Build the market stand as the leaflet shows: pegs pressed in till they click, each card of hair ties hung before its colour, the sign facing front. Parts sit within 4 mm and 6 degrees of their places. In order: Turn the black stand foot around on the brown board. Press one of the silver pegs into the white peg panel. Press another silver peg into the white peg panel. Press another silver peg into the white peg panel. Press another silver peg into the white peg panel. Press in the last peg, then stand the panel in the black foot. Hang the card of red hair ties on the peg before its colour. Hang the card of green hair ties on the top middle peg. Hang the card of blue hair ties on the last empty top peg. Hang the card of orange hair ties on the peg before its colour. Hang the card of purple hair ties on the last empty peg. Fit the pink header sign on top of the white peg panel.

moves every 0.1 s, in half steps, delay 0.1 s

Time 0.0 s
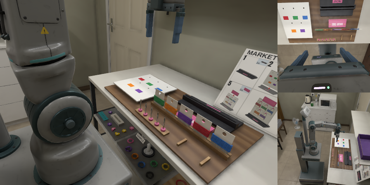C527 R520522389500600500562500422110e460454325

hold
B499500503
B495500510
B490500520
B484500531
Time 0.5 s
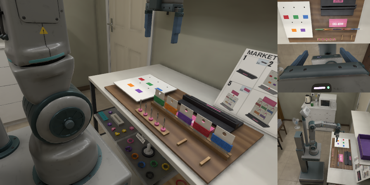C527 R519523390500600500564500423110e459454325

B479499540
R498500501 B475499549
B471498556
B467498563
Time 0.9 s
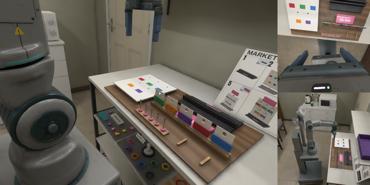C527 R501522392500600500573500431110e452454321

B464498569
R499498498 B462497573
B460497577
B458497580
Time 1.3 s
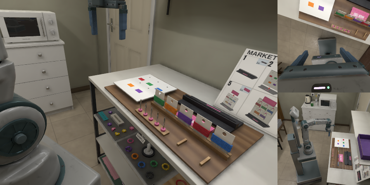C527 R473522390500600500586500448110e440454311

R499500498 B457497581
B457496582
B458496581
B460497577
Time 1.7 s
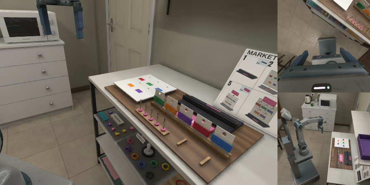C527 R440522381500600500596500471110e428454296

B461497572
B463497569
B466497565
B470498557
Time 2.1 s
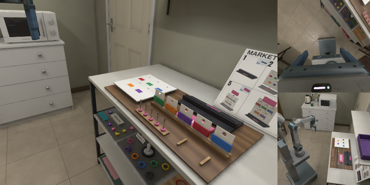C527 R414522365500600500600500492110e421454279

B474498548
B478498540
R501500502 B482499533
B488499523
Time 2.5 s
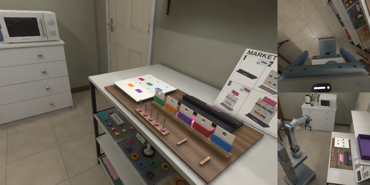C527 R399522351500600500600500508110e418454266

R504500503 B493499514
B499499507
B507499503
B518499504
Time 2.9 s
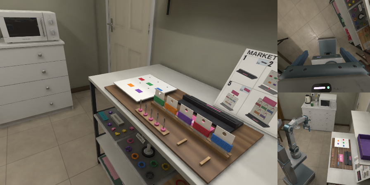C527 R397522350500600500600500509110e418454265

B530499508
B540500512
B549500515
B556501514
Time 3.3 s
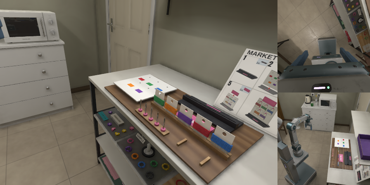C527 R395522363500600500599500510110e417454275

B562501514
B566501514
B568501513
B567502513
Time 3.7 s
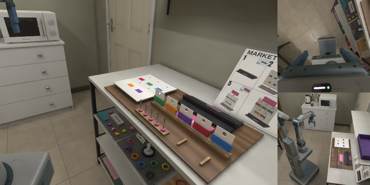C527 R388522393500600500599500513110e412454308

B564502513
B560502510
B554501507
B546501505
